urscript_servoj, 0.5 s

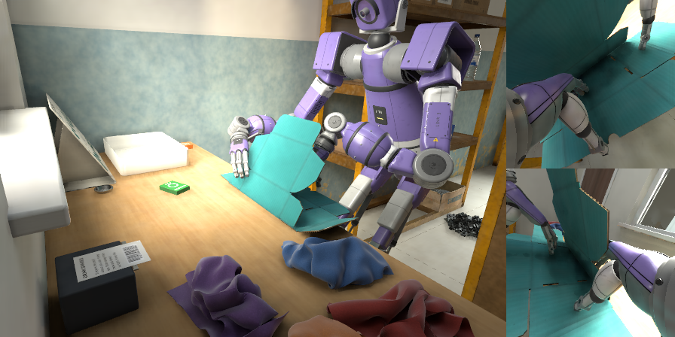R joints 42 25 -6 91 82 -66 -48, 511 -133 778, 6 49 -87, 61 68 42, 84, tips 18 -2 125, 21 97 126, 4 97 126, -13 97 122. L joints 52 25 -61 125 0 -95 62, 401 22 762, -1 0 -100, -100 4 1, 96, tips 15 18 120, 21 -112 121, 4 -112 122, -13 -113 119. Torso joints 383. Base. Camera 1041 740 1155, -50 -80 -33, -85 53 2
servoj([0.7283, 0.4425, -0.1020, 1.5894, 1.4231, -1.1544, -0.8319]) # right
rq_move(32) # right
set_thumb([0.018, -0.002, 0.125]) # right
set_index([0.021, 0.097, 0.126]) # right
set_middle([0.004, 0.097, 0.126]) # right
set_ring([-0.013, 0.097, 0.122]) # right
servoj([0.9123, 0.4374, -1.0603, 2.1796, 0.0059, -1.6601, 1.0812]) # left
rq_move(0) # left
set_thumb([0.015, 0.018, 0.120]) # left
set_index([0.021, -0.112, 0.121]) # left
set_middle([0.004, -0.112, 0.122]) # left
set_ring([-0.013, -0.113, 0.119]) # left
set_torso([0.383])
set_base([0.000, 0.000, 0.0000])

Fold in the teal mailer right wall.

servoj([0.7160, 0.4236, -0.0968, 1.5531, 1.4443, -1.1417, -0.8928]) # right
rq_move(27) # right
set_thumb([0.008, -0.006, 0.124]) # right
set_index([0.021, 0.095, 0.126]) # right
set_ring([-0.013, 0.098, 0.122]) # right
servoj([0.8087, 0.9100, -0.8846, 2.3414, 0.2531, -1.3371, 1.0105]) # left
set_thumb([0.015, 0.014, 0.122]) # left
set_index([0.021, -0.108, 0.123]) # left
set_middle([0.004, -0.109, 0.124]) # left
set_ring([-0.013, -0.110, 0.121]) # left
